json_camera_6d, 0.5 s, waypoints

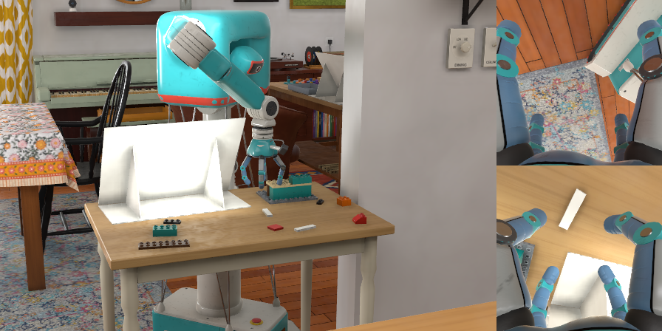R 40 45 1982, 0 97 23, -100 -2 7, 75, tips 0 -49 123, 40 0 123, 0 40 123, -42 0 123. L -76 210 2860, 5 98 17, 78 7 -62, 126, tips 0 73 123, 73 0 123, 0 -73 123, -73 0 123. Base. Camera 1339, 0 -97 -23
{"right": {"position": [0.040, 0.045, 1.982], "rotation": [-0.071, 0.225, -0.972, -0.997, -0.019, 0.069], "gripper": 0.075, "thumb": [0.000, -0.049, 0.123], "index": [0.040, 0.000, 0.123], "middle": [0.000, 0.040, 0.123], "ring": [-0.042, 0.000, 0.123]}, "left": {"position": [-0.076, 0.210, 2.860], "rotation": [0.621, -0.167, 0.766, 0.782, 0.067, -0.620], "gripper": 0.126, "thumb": [0.000, 0.073, 0.123], "index": [0.073, 0.000, 0.123], "middle": [0.000, -0.073, 0.123], "ring": [-0.073, 0.000, 0.123]}, "base": [0.000, 0.000, 0.000]}

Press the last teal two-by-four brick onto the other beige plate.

{"right": {"position": [-0.055, 0.075, 1.903], "rotation": [-0.312, 0.217, -0.925, -0.950, -0.073, 0.304], "gripper": 0.049, "thumb": [0.000, -0.037, 0.123], "index": [0.030, 0.000, 0.122], "middle": [0.000, 0.029, 0.122], "ring": [-0.030, 0.000, 0.122]}, "left": {"position": [-0.076, 0.210, 2.859], "rotation": [0.621, -0.167, 0.766, 0.782, 0.068, -0.620], "gripper": 0.126, "thumb": [0.000, 0.073, 0.123], "index": [0.073, 0.000, 0.123], "middle": [0.000, -0.073, 0.123], "ring": [-0.073, 0.000, 0.123]}, "base": [0.000, 0.000, 0.000]}
